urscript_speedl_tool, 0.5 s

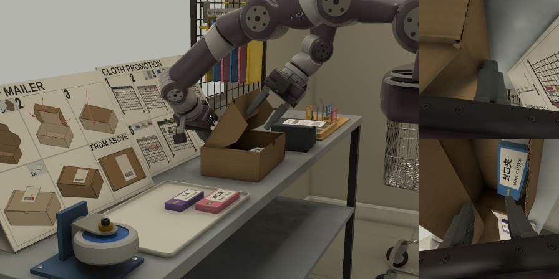R 126 277 1400, -63 77 -10, 74 56 -38, 48. L 1 342 1435, 38 72 58, -83 -1 56, 0. Base. Camera 415, 0 23 97, 100 0 0

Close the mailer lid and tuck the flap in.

speedl(in_tool([-0.005, 0.015, -0.017, 0.00, 0.00, 0.00]), a=5) # right
rq_move(136) # right
speedl(in_tool([0.000, 0.000, 0.000, 0.00, 0.00, 0.00]), a=5) # left
rq_move(255) # left
set_base([0.000, 0.000, 0.000])
